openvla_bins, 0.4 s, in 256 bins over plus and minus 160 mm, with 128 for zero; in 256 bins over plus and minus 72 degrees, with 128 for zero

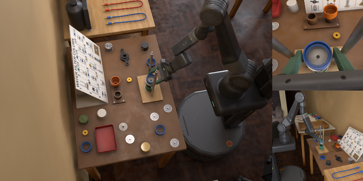R 92 -70 1545, -74 41 53, -20 -89 42, 66. Base. Camera 1499, 3 -43 -90

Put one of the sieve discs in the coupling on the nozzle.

144 120 117 128 128 128 153 128 128 128
